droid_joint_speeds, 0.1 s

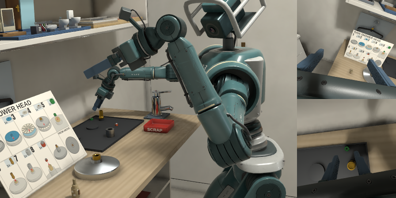R joints 66 55 -60 59 -113 61 14, 633 -511 79, 51 -9 -86, -20 -98 -2, 38. L joints 24 76 37 115 -92 89 13, 402 436 446, 88 -17 -44, -17 -98 3, 110. Torso joints 369. Base. Camera 201 1369 606, 8 -96 -25, -100 -7 -4

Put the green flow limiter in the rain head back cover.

[-0.01, -0.18, 0.02, -0.40, 0.09, -0.14, -0.30, 0.65, 0.00, 0.01, -0.01, 0.01, 0.00, -0.01, 0.01, 0.00, 0.001, 0.000, 0.000, 0.00]
